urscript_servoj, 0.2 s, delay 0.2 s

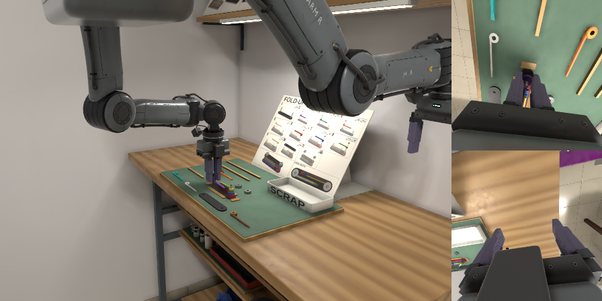R joints 39 -3 -5 61 2 -100 3, 636 -194 224, 0 0 -100, 0 -100 0, 94. L joints -4 0 24 91 -46 -87 -68, 370 348 46, -1 0 -100, 100 0 -1, 18. Torso joints 650. Base. Camera -161 -628 452, 49 83 -28, 86 -51 0
servoj([0.6797, -0.0545, -0.0796, 1.0679, 0.0431, -1.7496, 0.0536]) # right
rq_move(0) # right
servoj([-0.0762, 0.0070, 0.4203, 1.5948, -0.7986, -1.5214, -1.1933]) # left
rq_move(205) # left
set_torso([0.650])
set_base([0.000, 0.000, 0.0000])

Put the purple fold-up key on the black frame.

servoj([-0.0853, 0.0483, 0.3726, 1.5492, -0.7699, -1.4626, -1.1734]) # left
rq_move(216) # left
